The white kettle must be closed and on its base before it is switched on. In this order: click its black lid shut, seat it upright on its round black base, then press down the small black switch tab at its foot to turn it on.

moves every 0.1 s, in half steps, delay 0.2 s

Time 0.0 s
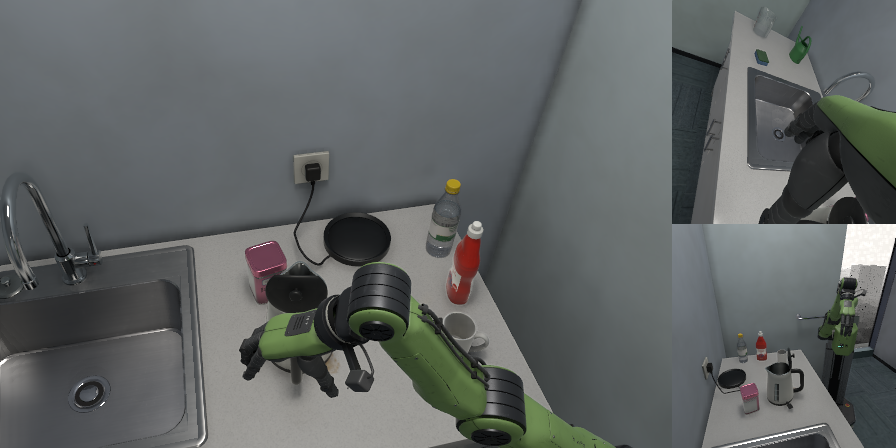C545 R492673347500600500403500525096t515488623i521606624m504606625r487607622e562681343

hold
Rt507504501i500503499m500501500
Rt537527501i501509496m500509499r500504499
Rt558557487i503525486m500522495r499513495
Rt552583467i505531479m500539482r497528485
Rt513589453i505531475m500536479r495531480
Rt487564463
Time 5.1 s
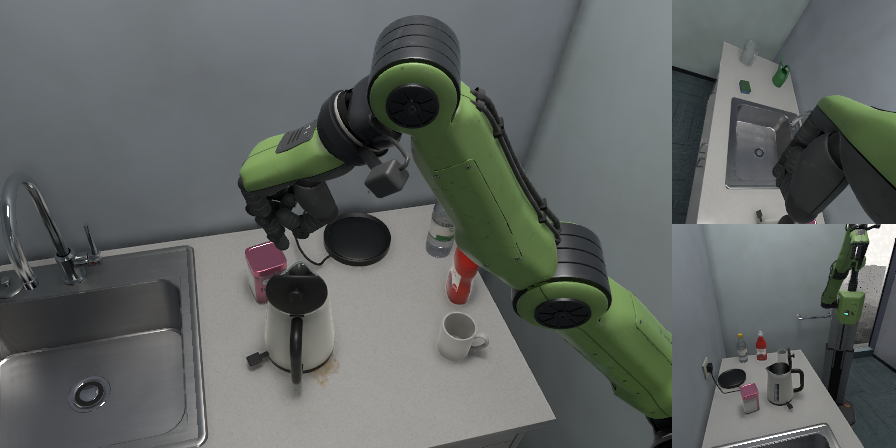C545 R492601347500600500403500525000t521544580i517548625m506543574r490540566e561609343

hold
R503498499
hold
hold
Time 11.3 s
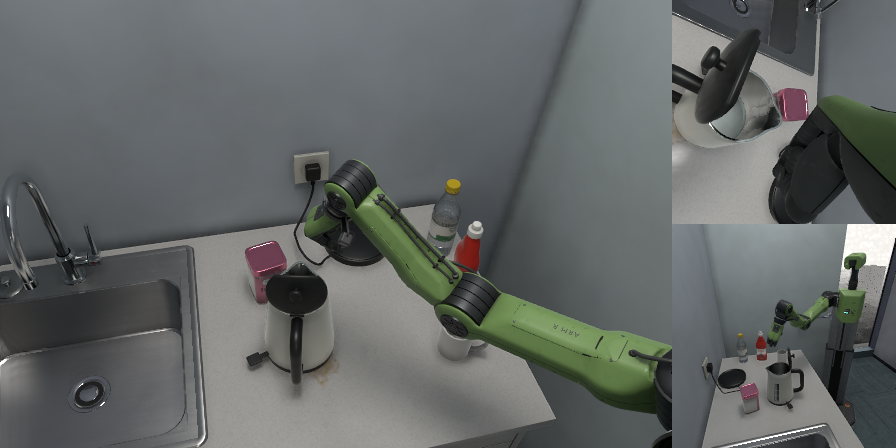C545 R509703436538590520412529537000t521544580i517548625m506543574r490540566e564693391

R484460453514504536500
R489466450514502536500
R491472451511502537500
R493480449511500537500
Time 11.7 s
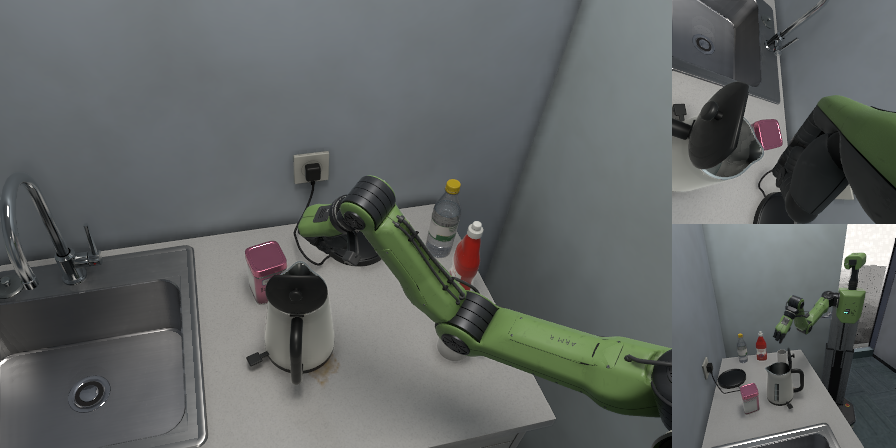C545 R504694427515594530409501542000t521544580i517548625m506543574r490540566e566702388

R497486451509500537500
R498496453507498538500
R498504453507498538500
R498518455504494539500
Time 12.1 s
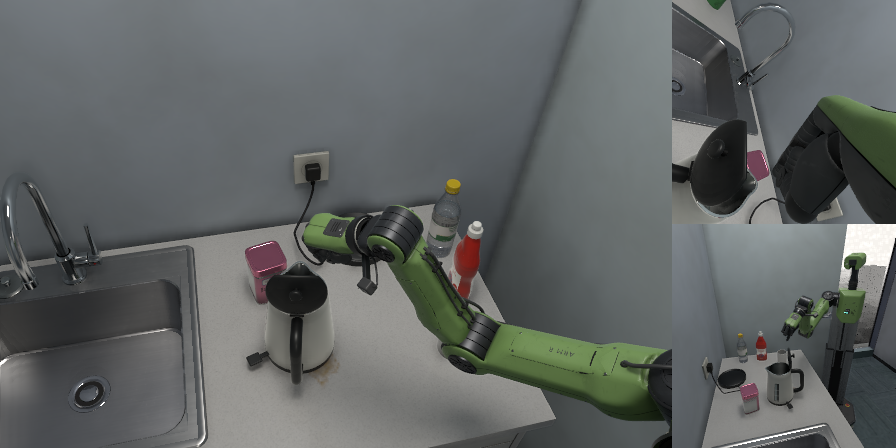C545 R502691418493593536412477541000t521544580i517548625m506543574r490540566e570709386

R497530459502494539500
R495542465501492534500
R495546471499492529500
R497542478499492523500
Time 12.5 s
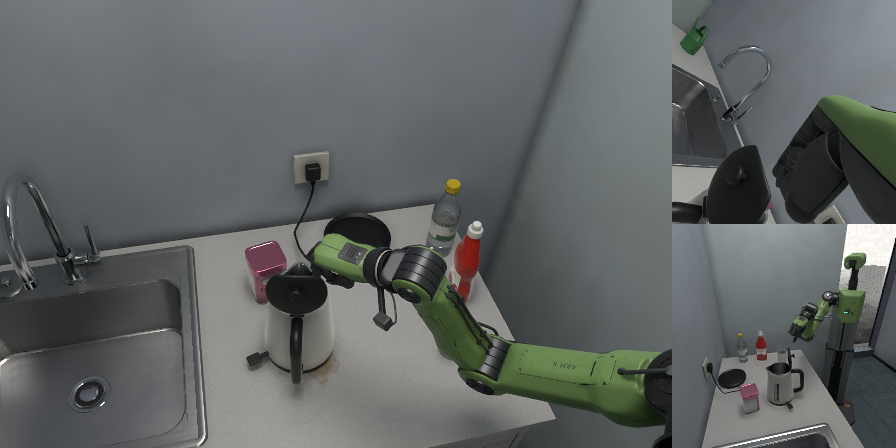C545 R501694408464585538422450537000t521544580i517548625m506543574r490540566e583725382

R497534484499494516500
R499520491
hold
hold
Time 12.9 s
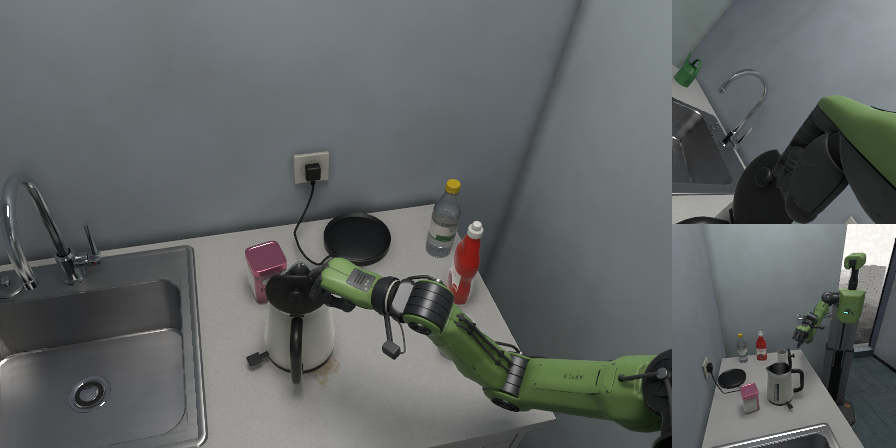C545 R500702404450579536428439533000t521544580i517548625m506543574r490540566e593732380

hold
R498504512500502500500
R498508525501504498500
R500512538503506497500
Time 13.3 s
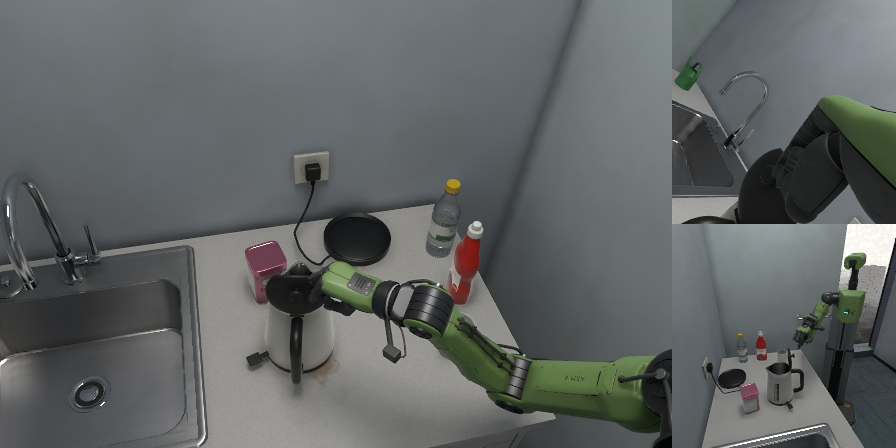C545 R499702404450579536428439533000t521544580i517548625m506543574r490540566e593732380

R501512549503508497500
R501514555501510498500
R500516559499512497500
R500518559490516497500
